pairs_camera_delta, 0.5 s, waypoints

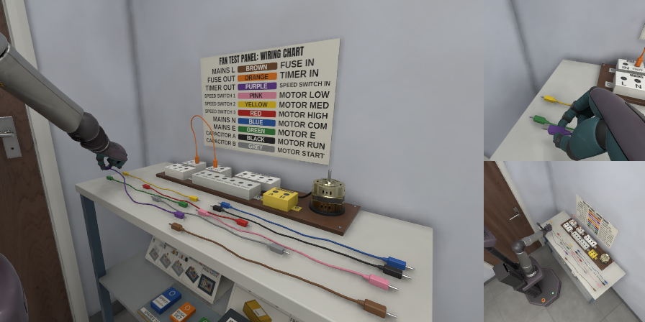R -468 18 842, -50 68 53, 56 -21 80, 1, tips 16 35 124, 17 58 125, 7 45 63, -10 43 56, -22 42 51. Base. Camera 302, 0 -97 -25

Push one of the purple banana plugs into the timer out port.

position x=+133 y=-148 z=+11 rotation rx=-17.2 ry=+8.1 rz=-24.1 grip=-1 thumb thumb_x=+1 thumb_y=+11 thumb_z=-4 index index_x=+1 index_y=-10 index_z=-4 middle middle_x=+0 middle_y=+0 middle_z=+0 ring ring_x=+0 ring_y=+0 ring_z=+0 little little_x=+1 little_y=-1 little_z=+1 | base forward=+0 left=+0 turn_left=+0.0
